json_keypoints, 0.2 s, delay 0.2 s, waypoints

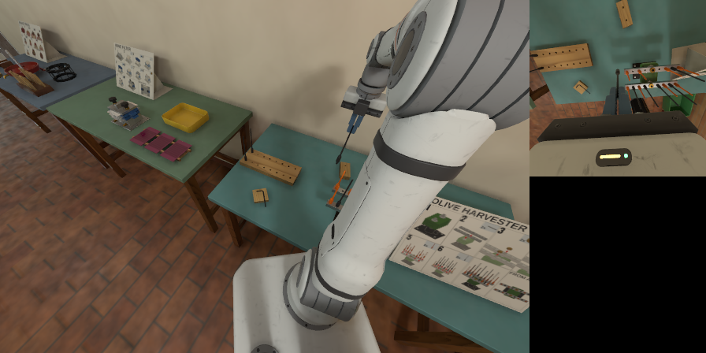R 470 -202 413, 1 0 -100, -60 -80 -1, 3. Base. Camera -2 141 808, 61 -7 -79, -12 -99 0
{"arm": {"points": [468.4, -201.4, 533.1, 476.9, -192.3, 413.1, 462.9, -211.1, 413.0]}, "base": [0.0, 0.0, 0.000]}

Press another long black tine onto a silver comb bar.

{"arm": {"points": [390.0, -281.6, 563.1, 395.7, -274.5, 443.0, 383.6, -290.9, 443.2]}, "base": [-0.4, -0.1, 0.000]}
